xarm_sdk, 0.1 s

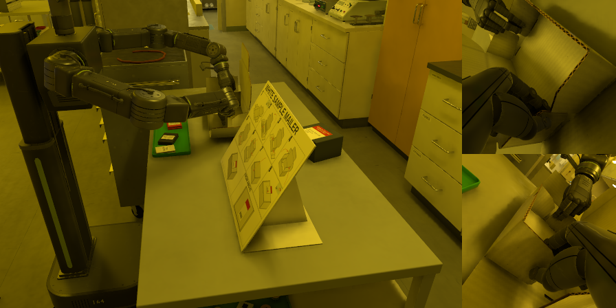R 563 -77 32, 5 27 -96, 11 96 27, 0, tips 11 38 103, 20 46 105, 5 48 104, -8 36 47, -18 35 43. L 612 142 45, 25 9 -96, 0 100 9, 0, tips 12 -34 104, 20 -43 106, 6 -43 104, -8 -36 47, -18 -35 42. Base. Camera 404 -1365 621, 12 86 -49, 99 -15 -2
right.set_servo_cartesian([563.2, -77.2, 31.6, 164.3, 0.9, 173.1])
right.set_gripper_position(0)
right.move_thumb(11.4, 37.9, 102.9)
right.move_index(20.0, 45.6, 105.2)
right.move_middle(4.9, 47.8, 104.3)
right.move_ring(-8.3, 35.8, 47.4)
right.move_little(-18.2, 35.2, 43.0)
left.set_servo_cartesian([612.0, 141.9, 44.8, 174.5, 14.4, 178.5])
left.set_gripper_position(0)
left.move_thumb(12.3, -33.7, 103.9)
left.move_index(20.3, -42.9, 105.7)
left.move_middle(5.9, -43.0, 104.2)
left.move_ring(-8.3, -35.6, 47.2)
left.move_little(-18.5, -35.1, 42.5)
base.move(0.0, 0.0, 0.0)

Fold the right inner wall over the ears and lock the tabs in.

right.set_servo_cartesian([561.7, -75.6, 28.0, 163.1, 8.4, 173.5])
right.move_thumb(19.3, 71.9, 78.9)
right.move_index(14.1, 22.1, 91.7)
right.move_middle(3.9, 28.8, 92.6)
right.move_ring(-8.5, 35.0, 47.0)
right.move_little(-18.0, 35.1, 43.2)
left.set_servo_cartesian([614.3, 142.4, 42.0, 174.2, 14.1, 178.3])
left.set_gripper_position(2)
left.move_thumb(17.3, -72.7, 75.9)
left.move_index(12.8, -20.0, 92.6)
left.move_middle(3.4, -28.9, 96.8)
left.move_ring(-8.4, -35.0, 47.8)
left.move_little(-18.2, -35.1, 42.4)
